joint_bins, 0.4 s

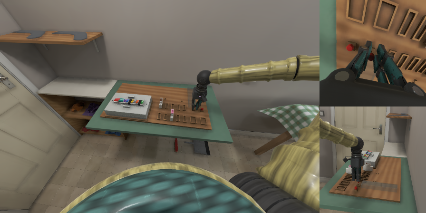R joints 137 62 30 121 -80 -66 -113, 605 -381 72, 0 0 -100, 35 94 0, 16. Torso joints 598. Base. Head -12 46. Camera 129 -18 627, 68 -14 -72, -21 -98 0

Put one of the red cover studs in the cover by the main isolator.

122 97 144 125 146 134 183 0 128 128 128 128 128 128
